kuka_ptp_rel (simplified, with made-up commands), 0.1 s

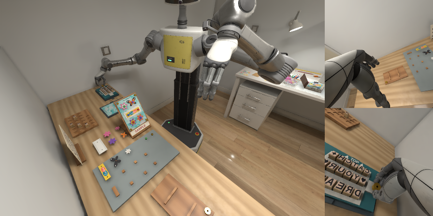R joints -28 45 34 103 51 -60 4, 311 -746 52, 0 0 -100, 91 -41 -1, 18, tips 16 32 134, 26 67 136, 7 67 135, -11 47 60. L joints 55 71 -15 121 73 -103 50, 593 355 474, 0 0 -100, -100 0 0, 104, tips 9 10 133, 25 -112 135, 7 -113 135, -11 -113 131. Torso joints 795. Base. Camera 1017 443 712, -65 -43 -63, -52 85 -4

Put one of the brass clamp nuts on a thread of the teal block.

R: PTP_REL {A1 2.91, A2 -3.03, A3 -0.53, A4 0.98, A5 -10.50, A6 -4.95, A7 11.42}
R: GRIP(3.1)
